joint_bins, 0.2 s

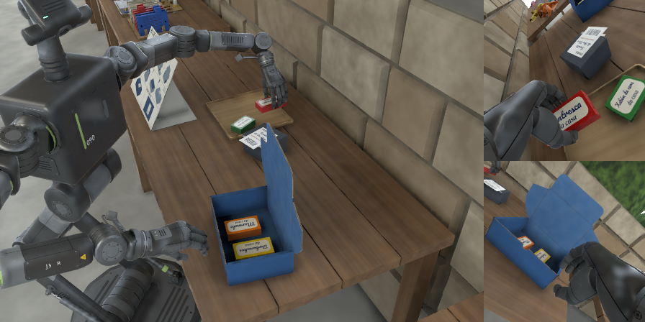R joints 72 79 -91 126 59 -14 16, 420 -198 151, 30 29 -91, 64 64 42, 31, tips 15 24 124, 21 70 125, 4 69 126, -12 70 121, -27 72 110. L joints 50 79 -57 49 128 -75 -89, 389 627 91, 0 0 -100, -67 75 0, 52, tips 15 -11 124, 21 -79 125, 3 -78 126, -12 -78 122, -27 -86 109. Torso joints 295. Base. Camera 810 -832 973, -28 74 -61, 95 31 -6

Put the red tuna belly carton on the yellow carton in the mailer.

128 128 128 128 128 128 128 82 128 128 128 128 128 128 128 128 128 128 128 128 128 128 128 112 151 127 184 140 159 149 100 128 128 128 128 128 128 128 128 128 128 128 128 128 129 128 128 128 128 128
